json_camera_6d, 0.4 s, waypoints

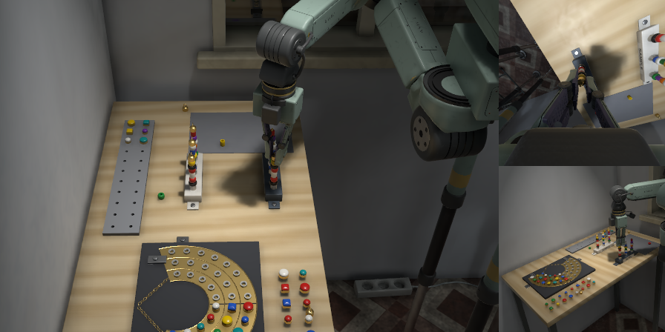R 52 -30 1281, -2 76 65, -93 -25 27, 12. Camera 1731, 2 -76 -65
{"arm": {"position": [0.052, -0.030, 1.281], "rotation": [-0.363, 0.606, -0.708, -0.932, -0.248, 0.265], "gripper": 0.012}}

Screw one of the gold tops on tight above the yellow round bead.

{"arm": {"position": [0.053, -0.032, 1.278], "rotation": [0.063, 0.649, -0.758, -0.998, 0.029, -0.058], "gripper": 0.023}}
